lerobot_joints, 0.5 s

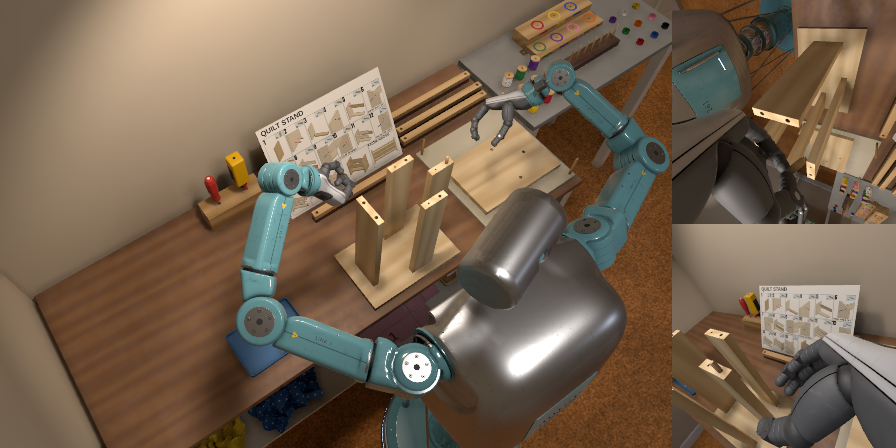R joints 64 74 -36 99 -57 78 -146, 426 -290 1191, -37 72 -58, 93 26 -27, 38, tips 15 20 124, 21 74 125, 4 73 125. L joints 105 43 -74 89 -47 77 17, 498 81 1265, 44 -85 -29, 72 14 67, 0, tips 19 -37 106, 19 -53 108, 6 -45 62. Torso joints 345. Base. Camera -164 540 2397, 43 -27 -86, -57 -82 -2
{"right_j1.pos": 63.5, "right_j2.pos": 74.5, "right_j3.pos": -36.2, "right_j4.pos": 99.0, "right_j5.pos": -57.1, "right_j6.pos": 78.5, "right_j7.pos": -146.3, "right_grip.pos": 40, "right_thumb_x.pos": 15.2, "right_thumb_y.pos": 20.0, "right_thumb_z.pos": 124.2, "right_index_x.pos": 20.8, "right_index_y.pos": 73.6, "right_index_z.pos": 125.0, "right_middle_x.pos": 4.3, "right_middle_y.pos": 73.0, "right_middle_z.pos": 125.3, "left_j1.pos": 105.0, "left_j2.pos": 43.1, "left_j3.pos": -73.5, "left_j4.pos": 89.3, "left_j5.pos": -47.1, "left_j6.pos": 76.7, "left_j7.pos": 17.3, "left_grip.pos": 0, "left_thumb_x.pos": 18.6, "left_thumb_y.pos": -37.0, "left_thumb_z.pos": 105.7, "left_index_x.pos": 19.3, "left_index_y.pos": -53.5, "left_index_z.pos": 107.6, "left_middle_x.pos": 6.2, "left_middle_y.pos": -44.9, "left_middle_z.pos": 62.4, "t1.pos": 345.2, "forward.pos": 0.0, "left.pos": 0.0, "turn_left.pos": 0.0}

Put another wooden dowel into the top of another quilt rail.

{"right_j1.pos": 63.5, "right_j2.pos": 74.5, "right_j3.pos": -36.2, "right_j4.pos": 99.0, "right_j5.pos": -57.1, "right_j6.pos": 78.5, "right_j7.pos": -146.3, "right_grip.pos": 40, "right_thumb_x.pos": 15.3, "right_thumb_y.pos": 19.4, "right_thumb_z.pos": 124.2, "right_index_x.pos": 20.9, "right_index_y.pos": 73.6, "right_index_z.pos": 125.0, "right_middle_x.pos": 4.3, "right_middle_y.pos": 73.0, "right_middle_z.pos": 125.3, "left_j1.pos": 95.9, "left_j2.pos": 36.3, "left_j3.pos": -71.5, "left_j4.pos": 92.4, "left_j5.pos": -37.6, "left_j6.pos": 54.9, "left_j7.pos": 34.1, "left_grip.pos": 0, "left_thumb_x.pos": 20.2, "left_thumb_y.pos": -47.1, "left_thumb_z.pos": 100.6, "left_index_x.pos": 21.4, "left_index_y.pos": -42.4, "left_index_z.pos": 99.8, "left_middle_x.pos": 6.2, "left_middle_y.pos": -44.9, "left_middle_z.pos": 62.3, "t1.pos": 345.2, "forward.pos": -0.1, "left.pos": 0.0, "turn_left.pos": 0.0}
